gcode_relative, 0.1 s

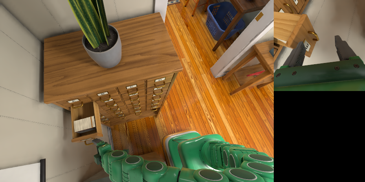R 252 660 1156, 39 57 -72, -89 5 -45, 75. Camera 221 417 1896, 36 -3 -93, -23 -97 -6

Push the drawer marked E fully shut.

G91 G1 X18.3 Y0.1 Z0.3 A-1.4 B-1.9 C-0.6 S39.2
